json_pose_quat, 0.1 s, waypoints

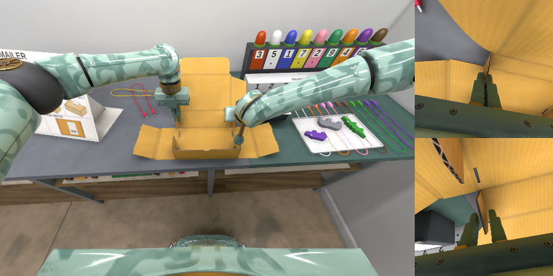R 571 -109 64, 63 3 -78, -3 100 2, 20. L 569 118 59, -14 -1 -99, 2 -100 1, 2. Base. Head 0 54. Camera 178 0 471, 58 0 -81, 0 -100 0
{"right": {"position": [0.571, -0.109, 0.064], "rotation": [0.335, -0.012, 0.942, 0.013], "gripper": 0.020}, "left": {"position": [0.569, 0.118, 0.059], "rotation": [0.004, 0.998, 0.007, -0.070], "gripper": 0.002}, "base": [0.000, 0.000, 0.000], "head": [-0.001, 0.950]}

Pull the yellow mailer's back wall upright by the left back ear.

{"right": {"position": [0.574, -0.110, 0.063], "rotation": [0.333, -0.010, 0.943, 0.006], "gripper": 0.031}, "left": {"position": [0.569, 0.118, 0.057], "rotation": [0.002, 0.998, 0.005, -0.068], "gripper": 0.000}, "base": [0.000, 0.000, 0.001], "head": [-0.007, 0.948]}
